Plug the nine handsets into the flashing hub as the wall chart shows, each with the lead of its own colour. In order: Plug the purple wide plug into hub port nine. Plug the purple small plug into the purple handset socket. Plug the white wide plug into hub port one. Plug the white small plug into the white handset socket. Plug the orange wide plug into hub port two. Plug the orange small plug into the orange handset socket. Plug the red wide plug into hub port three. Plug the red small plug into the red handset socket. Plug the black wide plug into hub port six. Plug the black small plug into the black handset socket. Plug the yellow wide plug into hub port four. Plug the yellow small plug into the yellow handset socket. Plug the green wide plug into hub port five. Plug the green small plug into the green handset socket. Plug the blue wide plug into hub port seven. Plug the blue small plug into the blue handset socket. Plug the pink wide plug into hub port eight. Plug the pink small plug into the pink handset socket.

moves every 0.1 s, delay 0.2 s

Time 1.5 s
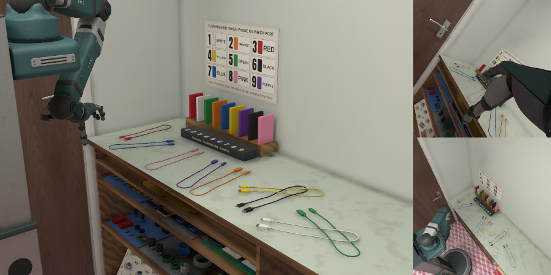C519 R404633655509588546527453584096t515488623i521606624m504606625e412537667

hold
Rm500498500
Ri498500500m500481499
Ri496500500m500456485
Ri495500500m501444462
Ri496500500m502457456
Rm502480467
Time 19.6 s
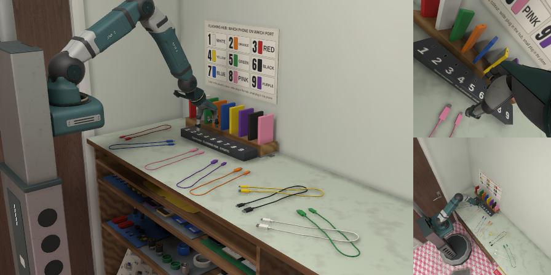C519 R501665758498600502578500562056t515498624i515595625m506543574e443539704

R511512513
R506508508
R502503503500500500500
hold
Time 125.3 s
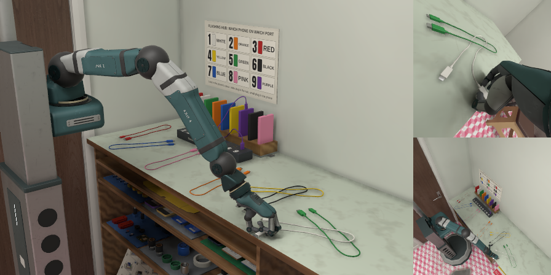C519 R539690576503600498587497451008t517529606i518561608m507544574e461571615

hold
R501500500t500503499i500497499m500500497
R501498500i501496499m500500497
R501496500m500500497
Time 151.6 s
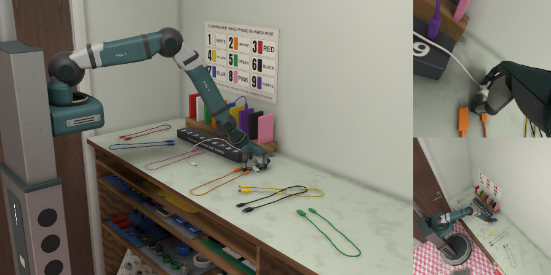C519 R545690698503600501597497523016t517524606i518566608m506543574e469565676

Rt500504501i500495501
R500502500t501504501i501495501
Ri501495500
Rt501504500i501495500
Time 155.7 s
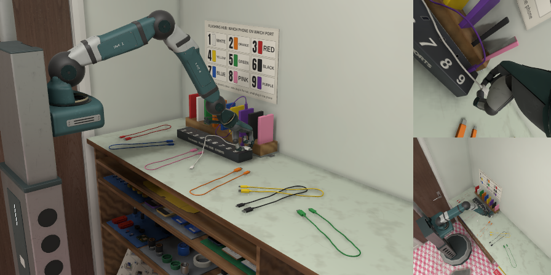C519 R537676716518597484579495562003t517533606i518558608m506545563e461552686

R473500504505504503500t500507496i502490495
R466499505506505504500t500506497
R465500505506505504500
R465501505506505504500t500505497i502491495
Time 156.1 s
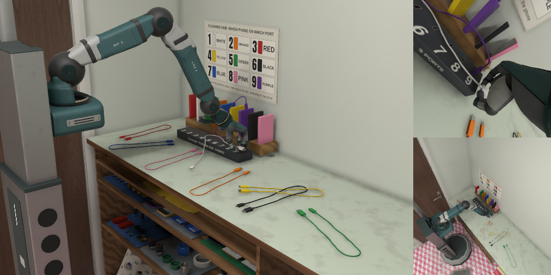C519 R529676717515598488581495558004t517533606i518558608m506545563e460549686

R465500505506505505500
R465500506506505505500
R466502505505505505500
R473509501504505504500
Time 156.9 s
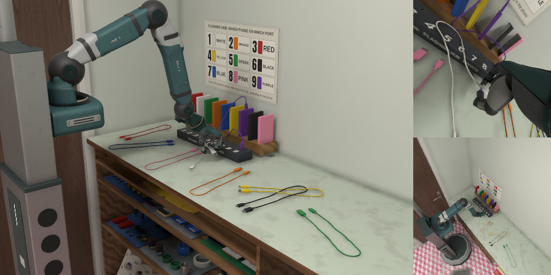C519 R504682718503600501590496544004t517533606i519558609m506545563e456545690

R504513489500502500500
R505508490500502500500
R504507491500502500500
R504506492500502500500
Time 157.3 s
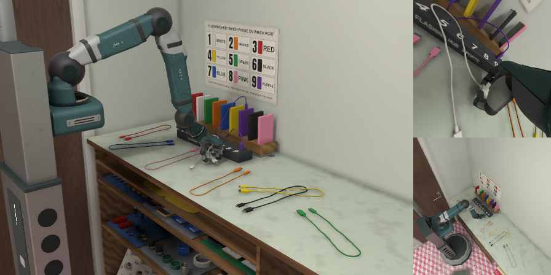C519 R505687714503600501591497541004t517533606i519558609m506545563e459550689

R503506492
R502503495500501500500
R501501498
hold
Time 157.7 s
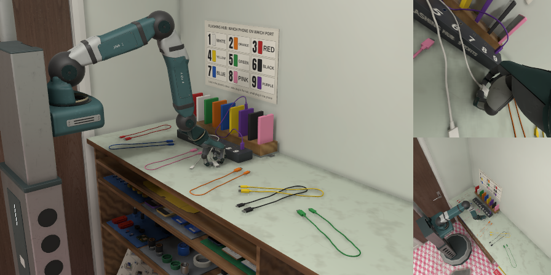C519 R507690711503600501592497539004t517533606i519558608m506545563e461552688

hold
Rt500503499i501493497
Rt500501499i500498499
Rt500499500i500501500
Rt500497500i500503500
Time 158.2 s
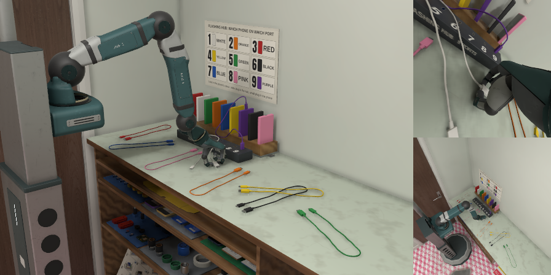C519 R507690711503600501592497539004t517533606i519558608m506545563e461553688

Rt500495500i500505500
Rt499492500i498510499m500499505
Rt499492500i498510499m500498507
Rt499493500i498506499m500499508
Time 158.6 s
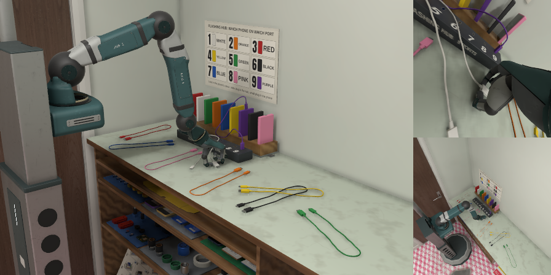C519 R507690711503600501592497539009t518529606i519562608m506545563e461553688

R500499500i499500500m500500506
R500493500i500498500m500500505
R500486499t500502500
R502482494500501500500t500505500i500499500
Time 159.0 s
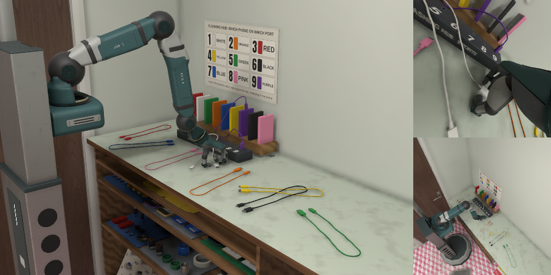C519 R507690711503600501592497539020t517521606i517569608m506544572e461552687

R504481490500502500500t501505500i501497500
R505484488500503500500t501504500
R505489488500503500500t501503500i500497500
R504494492t500503500
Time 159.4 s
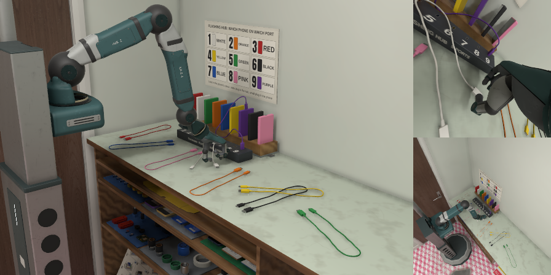C519 R508683709503600501593496537015t517525606i517568608m506543574e459546685

Rt500500499i500498499
R500500499t500501500i500499500
Rt500500499i500498499
R500502500t500500501i500500501
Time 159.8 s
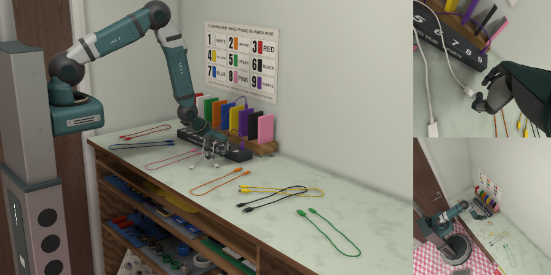C519 R509680705503600501594496535011t517528606i518564607m506543574e458544683

R499509505500499500500t500501500i500501500
R497516509500498500500
R497517509500498500500
R498515506
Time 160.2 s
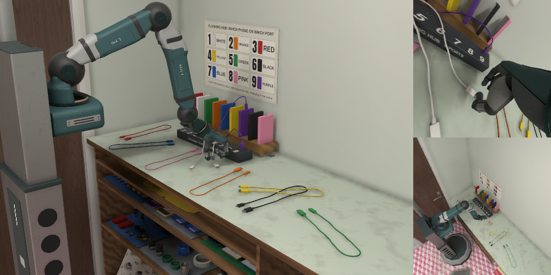C519 R509682707503600501593497536010t517529606i518564608m506543574e459545683

R499512504500499500500
R499509502
R500507501
R500507500
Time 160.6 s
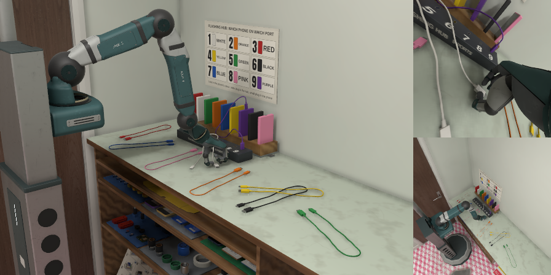C519 R508689709503600501593497538010t517529606i518565607m506543574e461551686

hold
hold
Rt500504501i500496501
hold
Ri500496501
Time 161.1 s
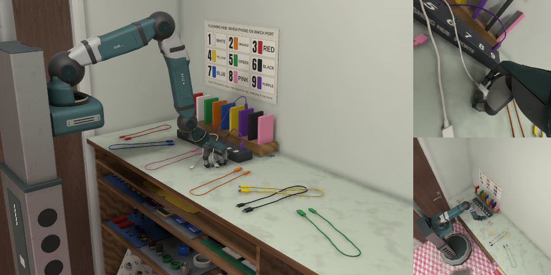C519 R508690709503600501593497538009t517530606i518565607m506543574e462553686

Rt500503500i500495500
Rt500498500i500499500
Rt501500499i501497499m500500498
Rt501501499m500500497
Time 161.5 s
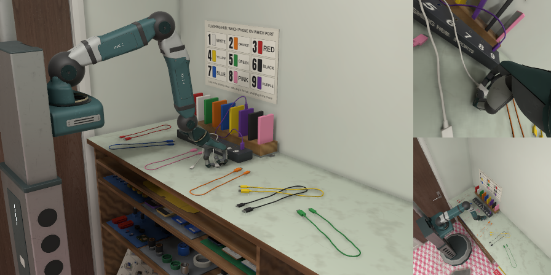C519 R508690709503600501593496537004t517533606i518561608m506543574e462553686

R499500500t501503499i501497499m500500497
R499497500i500497499m500500497
R500496500m500500497
R500495499
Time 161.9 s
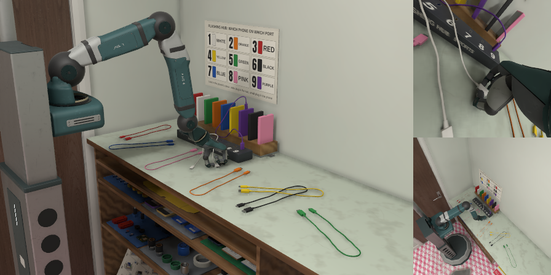C519 R508690709503600501593497537004t518533606i519560607m506543571e462553686

R500497499t500503499i500497499m500500497
hold
Rm500500497
hold
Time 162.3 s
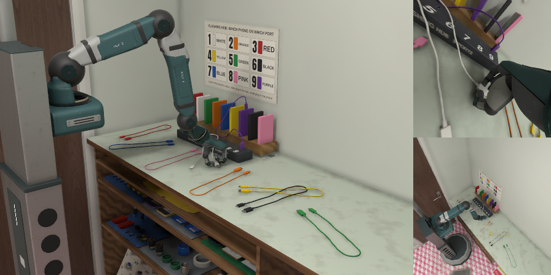C519 R508689709503600501593497538004t518533606i518560608m506543568e461551686

R500497500t501504498i501495498m500501498
R500485500t501507497i502492497
R501472500t501510496i502491496m500501499
R504460501500499499500m500501499
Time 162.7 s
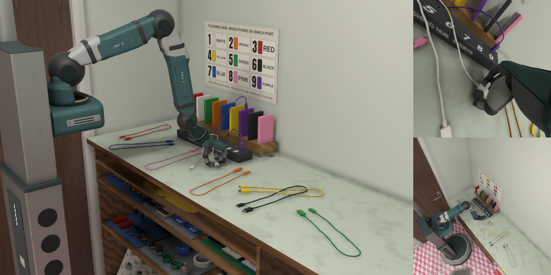C519 R508688709503600501593497538004t518533606i518560608m506544565e460549686

R506454502499498499500t501511495i501490495m500500498
R509451502498498499500
R512452503497497499500m500500499
R521459505495494498500
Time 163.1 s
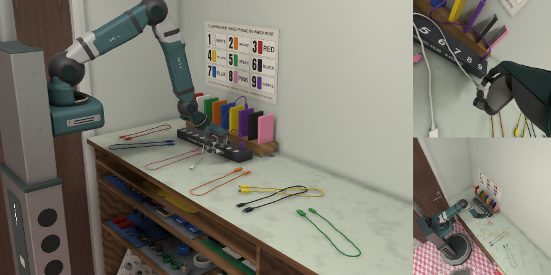C519 R510673709504600501592496539004t518533606i519560608m506545564e455538684

R532469508493491496500
R541485510492489495500
R544500511491488494500
R539517509492489494500
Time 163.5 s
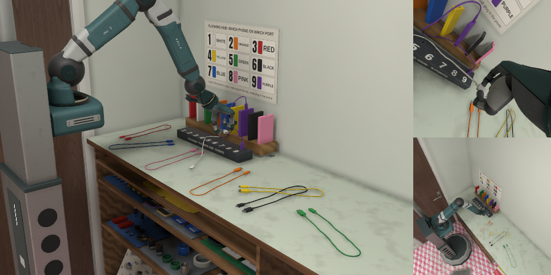C519 R519655711508599494588495547004t518533606i518560608m506545563e448528681

R531530507494492495500
R518538504497495497500
R506539502
R500533500
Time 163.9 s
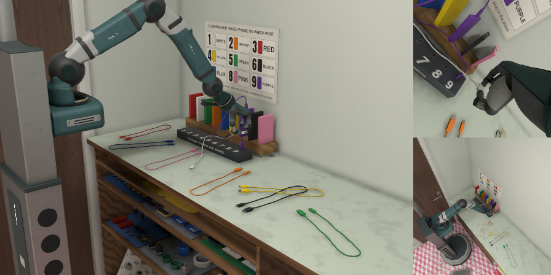C519 R535661715517597485580495560004t518533606i518560608m506545563e456540683

R499525500500500499500
R500515500
R500505500
hold
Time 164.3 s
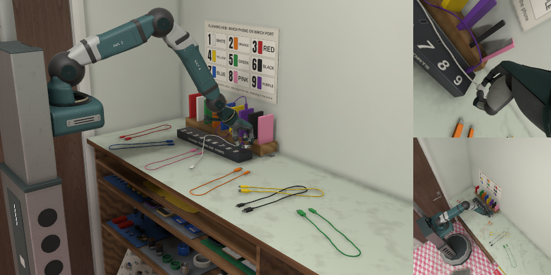C519 R537675715519597484578495562004t518533606i518560608m506545563e461552686

hold
R499506500
R499512500t501509496i502491496
R500514501t501508496i502492496
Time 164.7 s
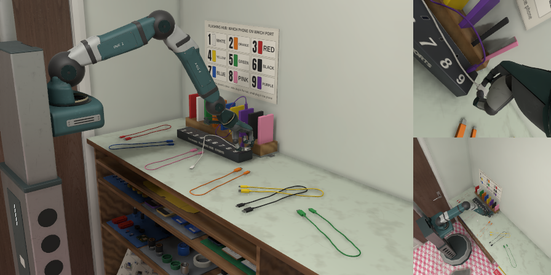C519 R537676715519597484578495562004t518533606i518560608m506545563e461552685

R500512501
R500511500i501493496
R499511500
R499511500500500500500t501507497
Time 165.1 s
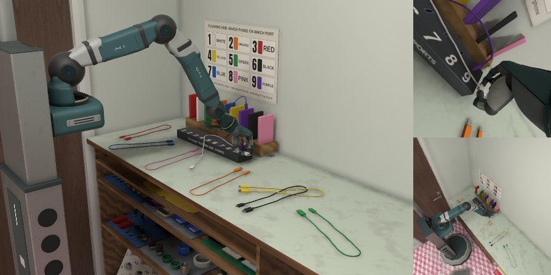C519 R537681716519597484578495562004t518533606i519560608m506545563e463557686

R500509500i501493497
R500502499
R500495499
R500488499
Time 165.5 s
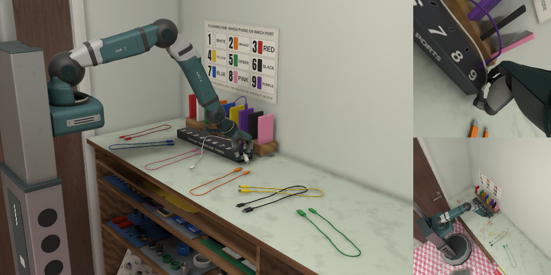C519 R537685716519597484579495562004t518533606i519560608m506545563e464559687

R500482499
R501480499
R501481500
R500488500
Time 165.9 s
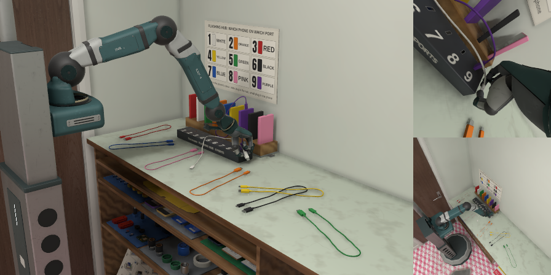C519 R537680715519597484578495562004t518533606i519560608m506545563e462554686

hold
hold
hold
hold
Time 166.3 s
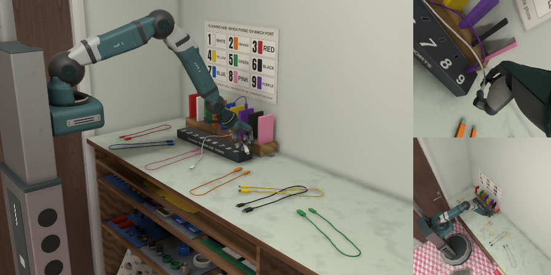C519 R537675715519597484578495562004t518533606i519560608m506545563e461551685

R500484500t501510495i501491495
R500468501i501490495
R498457504t501511495
R493456510501500501500
R485466523503500502500
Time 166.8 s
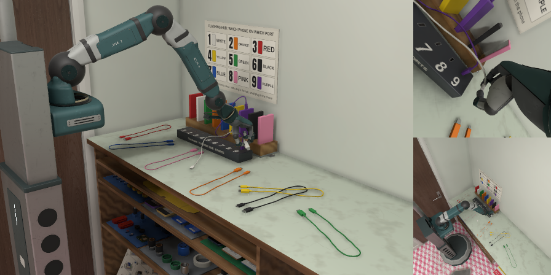C519 R537667716519597484578495562004t518533606i518560608m506545563e457543684

R476480535505500503500
R472492541506500503500
R471498543507499503500
R470500544507499504500
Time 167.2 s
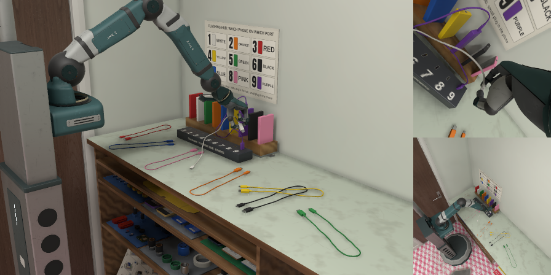C519 R531655725517598489578494562004t518533607i518560608m506545563e452535687

R470500544507499504500
R470500545507499504500
R470500545506499505500
R470500545506499505500
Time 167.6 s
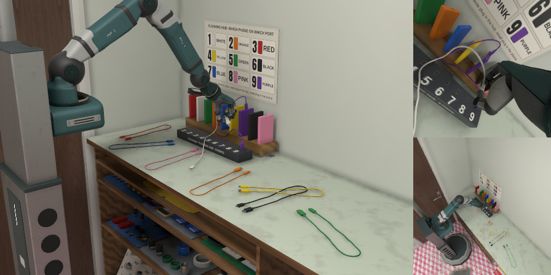C519 R518654743512599498578492562004t518533607i518560608m506545563e446534694

R469500545506499505500
R469500544506499505500
R469500544506499505500
R469500545506499505500
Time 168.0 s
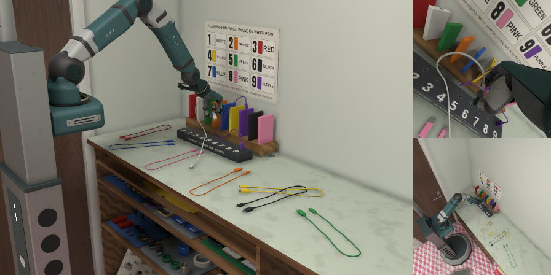C519 R505654762505600507578492562004t518533607i518560608m506545563e441535702

R469501545506500505500
R469500545506500506500
R469502544505500506500
R471509541504500505500
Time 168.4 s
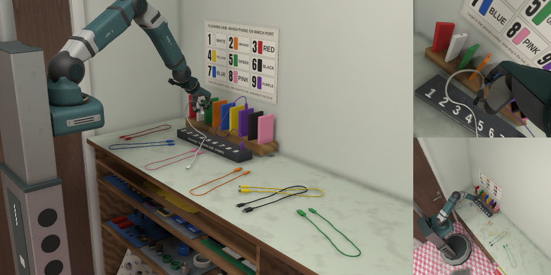C519 R490654783496599517578493562004t518533607i518560608m506545563e434538712

R474518536504500505500
R483529524503500503500
R492536511
R497534503501500500500
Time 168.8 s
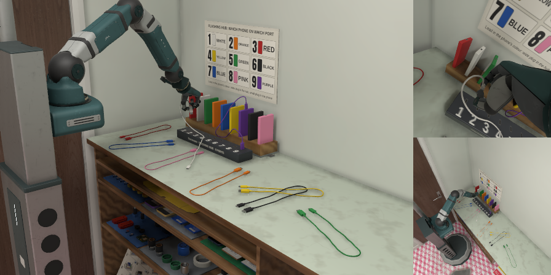C519 R479658798489597522578495562004t518533607i518560608m506545563e431544718

R499526501
R500514500
R500505499
hold
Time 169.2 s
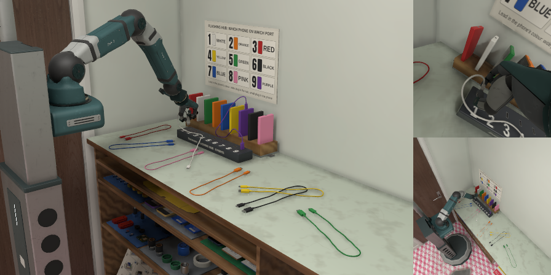C519 R477672802488597523578495562004t518533607i518560608m506545563e432554723

hold
R502501498t501512494i502488493
R504503495t502513493i503487493
R504504495
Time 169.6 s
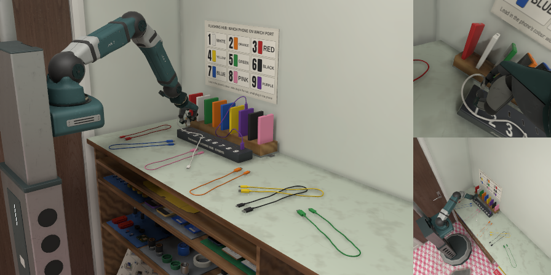C519 R477673801488597523578495562004t518533607i518560608m506545563e433555723

R503504498500500500500
R502503498
R502503497499500500500
hold
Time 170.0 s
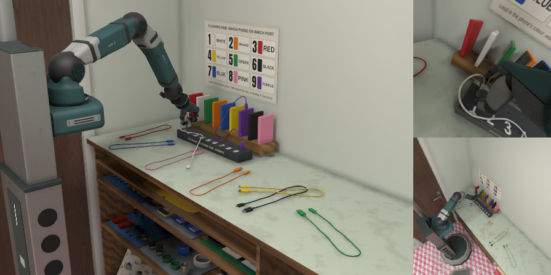C519 R479675800489597523579495562004t518533606i521559608m506545563e434556723

hold
hold
R501503499t502516491i500485490
R501505499i500484490
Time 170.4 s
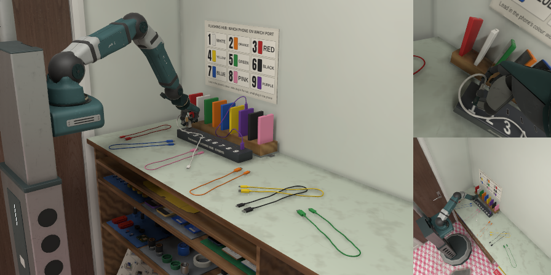C519 R479675799489597522579495562003t518534606i522559608m506545563e434557723

R501506498t502517491
R501506498t501517491i503484490
R501507498
R501509498
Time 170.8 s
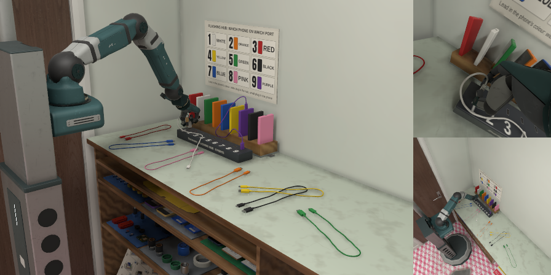C519 R479676799489597522579495562004t519533606i518560608m506545563e434557723

hold
R500510498
hold
R501509498499500500500
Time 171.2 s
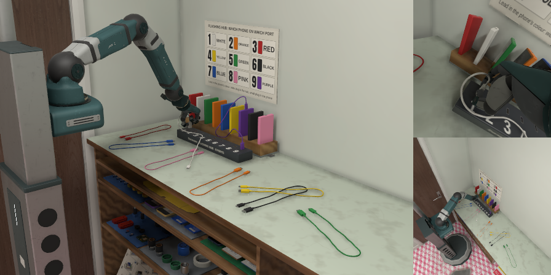C519 R480676799489597522579495562004t519533606i519560608m506545563e434558723

hold
hold
R501506499
R501506498
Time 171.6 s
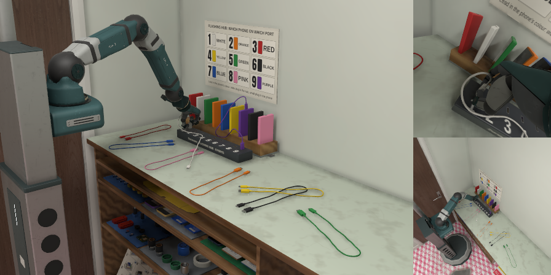C519 R480677799489597522579495562004t519533606i519560608m506545563e435558723

R500507499
R499508501
hold
hold
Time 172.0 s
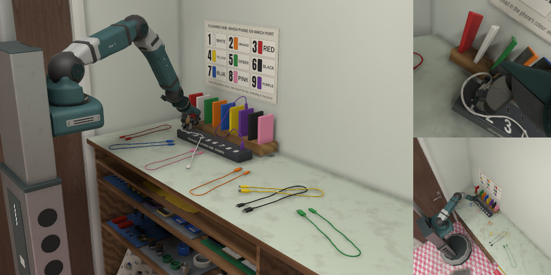C519 R480678799490597522578494562004t519533606i519560608m506545563e435559723

hold
R500502500
R500500500t500513494i502488494
R500500500t500504498i501496498
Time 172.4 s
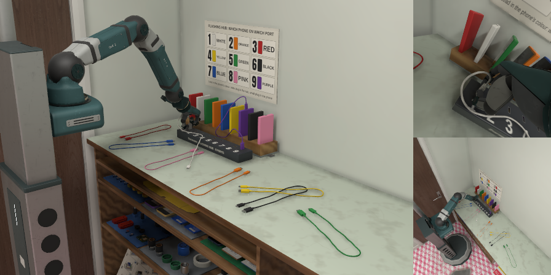C519 R480678799489597522579495562004t519533606i519560608m506545563e435559723

Rt500499500i500501500
Rt500496501i500503500
R500500500
hold
R500499499t500500499i500502500m500500502
